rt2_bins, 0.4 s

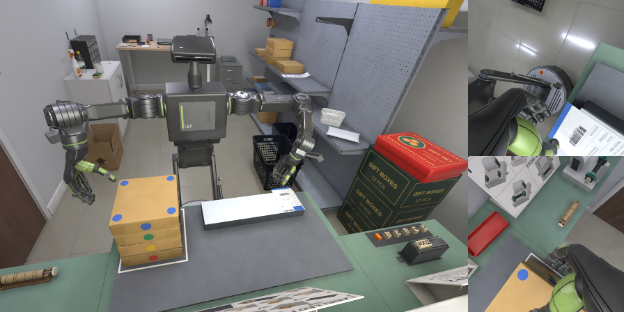R 508 -333 1117, 22 65 -73, 17 -76 -63, 80, tips 15 -1 125, 21 94 125, 4 94 125, -13 95 121, -27 96 107. L 331 370 887, 44 -51 -74, 82 -12 56, 36, tips 15 -21 124, 21 -73 125, 4 -73 125, -12 -73 122, -28 -75 109. Base. Camera 1087 -100 1612, -79 23 -57, 24 97 6

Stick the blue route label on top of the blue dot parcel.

0 128 128 128 128 128 128 44 128 128 128 128 128 128 128 128 128 128 128 128 128 128 128 141 128 108 128 128 128 159 128 128 128 128 128 128 128 128 128 128 128 128 128 128 128 128 128 128
